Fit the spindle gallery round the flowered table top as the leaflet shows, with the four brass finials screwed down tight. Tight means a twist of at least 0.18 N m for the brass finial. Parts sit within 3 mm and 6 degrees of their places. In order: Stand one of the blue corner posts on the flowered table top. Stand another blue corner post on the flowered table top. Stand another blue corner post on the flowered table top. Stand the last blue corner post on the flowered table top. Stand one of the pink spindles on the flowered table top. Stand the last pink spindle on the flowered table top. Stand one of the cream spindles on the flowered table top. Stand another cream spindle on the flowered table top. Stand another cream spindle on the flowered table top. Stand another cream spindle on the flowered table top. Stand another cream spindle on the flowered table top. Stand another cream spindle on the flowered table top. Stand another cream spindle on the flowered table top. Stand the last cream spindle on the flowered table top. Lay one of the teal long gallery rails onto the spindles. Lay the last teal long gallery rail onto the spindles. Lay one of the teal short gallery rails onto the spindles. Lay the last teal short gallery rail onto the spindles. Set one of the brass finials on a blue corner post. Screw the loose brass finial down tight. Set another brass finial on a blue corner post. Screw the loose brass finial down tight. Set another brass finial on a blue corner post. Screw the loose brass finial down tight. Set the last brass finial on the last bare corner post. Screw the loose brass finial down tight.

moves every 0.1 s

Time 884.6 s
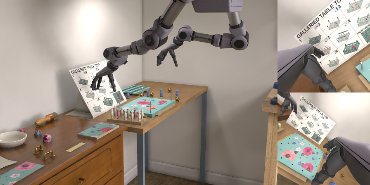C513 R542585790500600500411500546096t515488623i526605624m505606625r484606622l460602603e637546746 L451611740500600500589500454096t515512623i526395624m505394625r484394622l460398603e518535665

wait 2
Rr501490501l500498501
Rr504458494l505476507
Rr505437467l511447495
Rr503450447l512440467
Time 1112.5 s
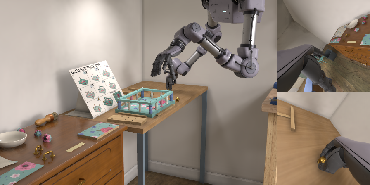C513 R553646886500600500477500597019t515530625i522564625m505564626r489540564l473538558e619546840 L526573633496593465577526559096t515512623i526395624m505394625r484394622l460398603e621570659

Ri500496499m500494498r500500497
Rr500500497l500500498
Rr500500497l500500498
Rr500500497l500500498
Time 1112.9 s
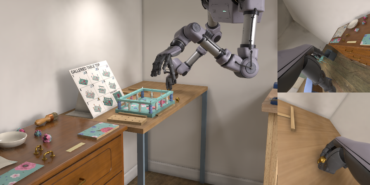C513 R553646886500600500477500597019t515530625i522564625m505564626r489540560l473538555e619546840 L526573633496593465577526559096t515512623i526395624m505394625r484394622l460398603e621570659

hold
R500497500500499500500r500501497l500501498
R500491499500497500500
R499485491500493500500
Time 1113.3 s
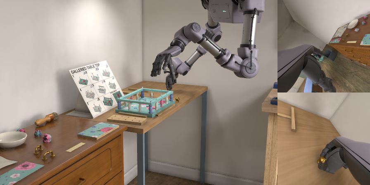C513 R553645886500600500476500597019t515530625i522564625m505564626r488541557l473538553e619544841 L526573633496593465577526559096t515512623i526395624m505394625r484394622l460398603e621570659

R499482476500489500500m500493497r500501499l500501498
R498481461500487500500
R498481452500487500500t501513496i500494498m500492497r500502499l500501499
R497482449500488500500t501514496l500501499
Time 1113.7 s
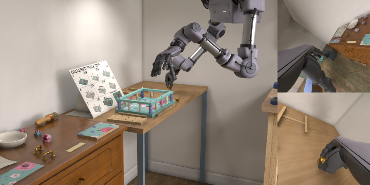C513 R552637872500600501460499592019t515530625i522563625m505564625r488542556l472539551e627538844 L526573633496593465577526559096t515512623i526395624m505394625r484394622l460398603e621570659

R498483447499487500500t501515496m500491497
R498483446499485500500
R498483448499485500500
R497482447499485500500
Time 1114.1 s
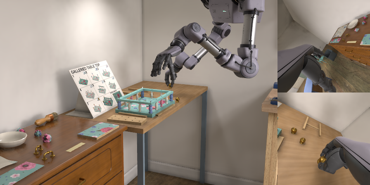C513 R551630851500600501443500582019t515530625i522563625m505563626r488543555l472540550e634538841 L526573633496593465577526559096t515512623i526395624m505394625r484394622l460398603e621570659

R497483448500485500500
R497483448500484500500
R497483448499485500500
R498483448499486500500
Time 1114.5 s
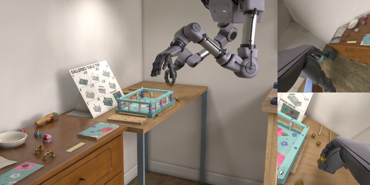C513 R550623832500600501428499570019t515530625i522563625m505563626r488543555l472540550e642543830 L526573633496593465577526559096t515512623i526395624m505394625r484394622l460398603e621570659

R498484448499487500500
R498487451499488500500
R497491458500487500500
R498497472500488500500
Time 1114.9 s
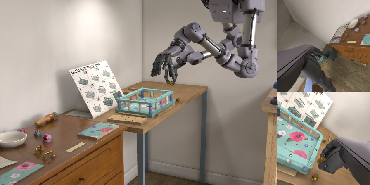C513 R549617812500600500417500556019t515530625i522563625m505563626r488543555l472540550e649551810 L526573633496593464577526559096t515512623i526395624m505394625r484394622l460398603e622570659

R499501484499490500500
R500503495
R500502500500498500500
R500500500
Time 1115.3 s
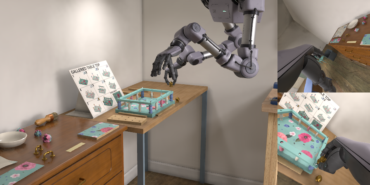C513 R549618806500600500411500546019t515530625i522563625m505563626r488543555l472540550e650552806 L526573633496593465577526559096t515512623i526395624m505394625r484394622l460398603e621570659

hold
hold
R500501500
R500504500
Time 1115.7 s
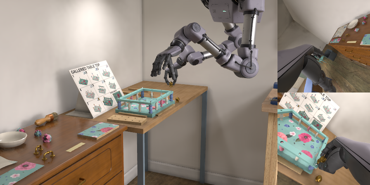C513 R549618806500600501411500546019t515530625i522563625m505563626r488543555l472540550e650552806 L526573633496593465577526559096t515512623i526395624m505394625r484394622l460398603e621570659

R500505500
R501506500m500490496
R500505500501500500500
R500506500
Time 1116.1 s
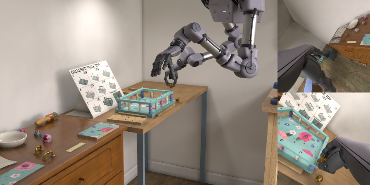C513 R549620806500600501411499546019t515530625i522563625m505563626r488543555l472540550e650552805 L526573633496593465577526559096t515512623i526395624m505394625r484394622l460398603e621570659

R500505499501500500500
R500505500
R500505500
R500505500
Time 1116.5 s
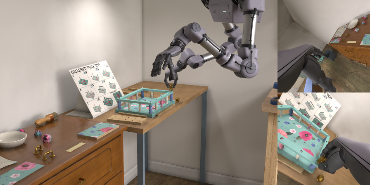C513 R549622806500600502411499546019t515530625i522563625m505563626r488543555l472540550e649553804 L526573633496593465577526559096t515512623i526395624m505394625r484394622l460398603e621570659

R500505500
R500505500
R500504500
hold
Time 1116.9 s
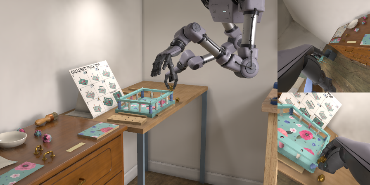C513 R549624806500600502411499546019t515530625i522563625m505563625r488543555l472540550e649554803 L526573633496593465577526559096t515512623i526395624m505394625r484394622l460398603e621570659

hold
R500500500500507500500
R500500500500517500500
R499501500501530500500
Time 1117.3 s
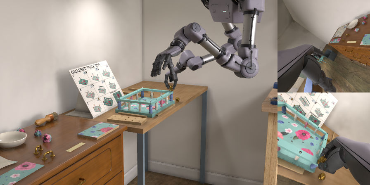C513 R549624806500600502419499559018t515530625i522563625m505563625r488543555l472540550e648555800 L526573633496593465577526559096t515512623i526395624m505394625r484394622l460398603e621570659

R499501500500541500500
R499501500500546499500
R499501500500546499500
R499501500501547499500
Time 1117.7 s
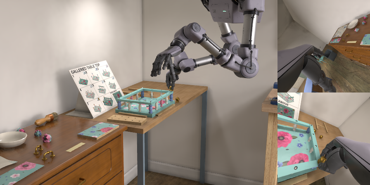C513 R549624806501600501470499596018t514530625i522563625m505563625r488543555l472540550e638563787 L526573633496593465577526559096t515512623i526395624m505394625r484394622l460398603e622570659

R499501500501548500500
R500500500500547499500
R500500501500546499500
R499500500500536499500
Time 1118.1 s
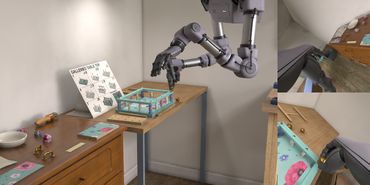C513 R549624806502600500534499594018t514530625i522563625m505563625r488543555l472540550e622569784 L526573633496593465577526559096t515512623i526395624m505394625r484394622l460398603e622570659

R500500500500525499500
R500500500500513499500t503514496m500489495
R500500500500505499500
hold
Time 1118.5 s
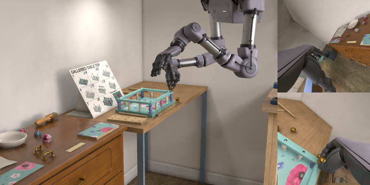C513 R549624806503600500549499587018t516530625i522563625m505563625r488543555l472540550e616570785 L526573633496593465577526559096t515512623i526395624m505394625r484394622l460398603e621570659

hold
hold
hold
R499501499
hold
hold
R500500500
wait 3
R499500499t501512497i500496499m500491496
R498501499500499500500t500505499i500498500m500496499
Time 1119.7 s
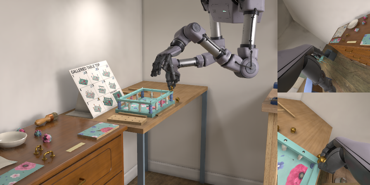C513 R549624806503600500549499587018t516530625i522563625m505563625r488543555l472540550e616570785 L526573633496593465577526559096t515512623i526395624m505394625r484394622l460398603e621570659

Rt500499500i500501500m500500501
R499501500500498501500m500501500
R499501500500497501500t500499500
R499501500500494500500t500499500i500501500m500500499
